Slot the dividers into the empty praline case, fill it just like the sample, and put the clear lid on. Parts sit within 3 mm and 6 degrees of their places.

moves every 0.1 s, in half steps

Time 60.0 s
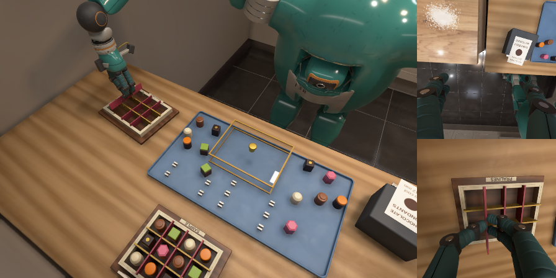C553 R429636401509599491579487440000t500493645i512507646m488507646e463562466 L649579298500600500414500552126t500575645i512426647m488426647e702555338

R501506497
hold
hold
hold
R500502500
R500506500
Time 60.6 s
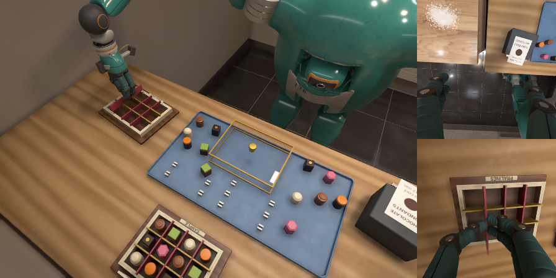C553 R429637401509599492579488440000t500493645i512507646m488507646e463562466 L649579298500600500414500552126t500575645i512426647m488426647e702555338

R501510502
R501510502
R500510500
R499510498
R499510498
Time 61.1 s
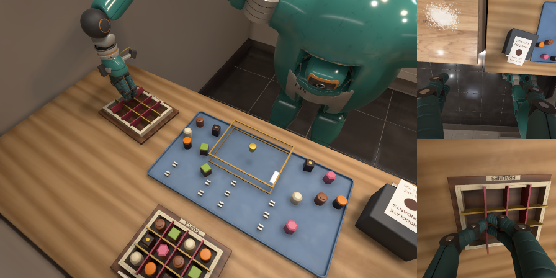C553 R429639401509599492579488440000t500493645i512507646m488507646e463562466 L649579298500600500414500552126t500575645i512426647m488426647e702555338

R500510500
R501510502
R500500500
hold
hold
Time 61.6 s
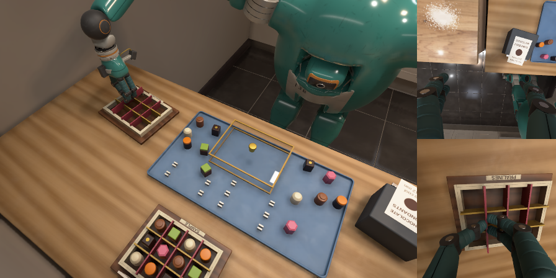C553 R429640401509599492579488440000t500493645i512507646m488507646e463562465 L649579298500600500414500552126t500575645i512426647m488426647e702555338

hold
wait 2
R501500502
hold
R502502504
R501502502
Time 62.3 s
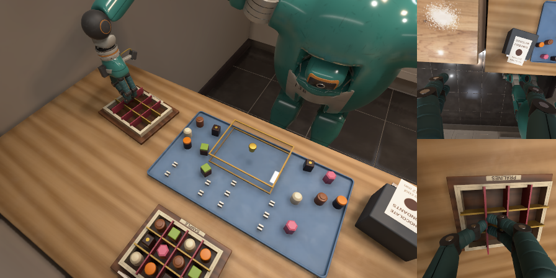C553 R429640401509599492579488440000t500493645i512507646m488507646e463562466 L649579298500600500414500552126t500575645i512426647m488426647e702555338

R497502499
Rt500517491i500487494m500485493
R500500500
R501500502
R499502503
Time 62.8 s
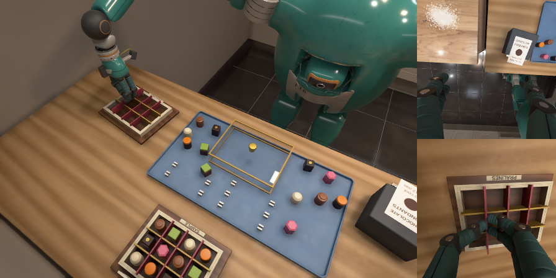C553 R429640401509599492579488440000t500493645i512507646m488507646e463562465 L649579298500600500414500552126t500575645i512426647m488426647e702555338

R500502500
R504502498
hold
R500502500
R498504501
